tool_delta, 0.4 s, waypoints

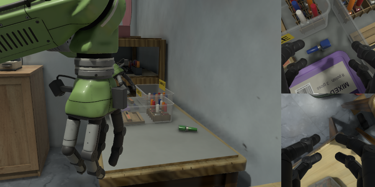R -71 203 337, -1 100 0, 38 0 92, 24, tips 18 -20 147, 18 20 147, -18 20 146, -18 -20 146. L -57 242 1030, 57 81 -14, -25 2 -97, 78, tips 19 47 147, 18 -47 147, -18 -47 147, -18 47 147. Base. Camera 337, 0 23 97, 100 -1 0

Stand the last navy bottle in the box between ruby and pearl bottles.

R500500500500500500501t500500500i500500500m500500500r500500500 L494487521531511460501t500500500i500500500m500500500r500500500 B500500500
